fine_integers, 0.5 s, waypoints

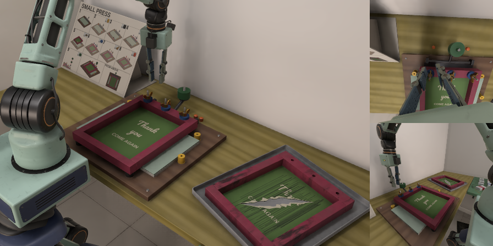R 572 73 953, 0 0 -100, 29 -96 0, 28. Base. Camera -387 -781 1621, 66 49 -56, 62 -79 3
57165,7274,95289,31080,4546,29,2839,0,0,0

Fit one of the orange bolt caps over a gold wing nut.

60309,6822,94846,27058,15962,-58,2841,1,3,0
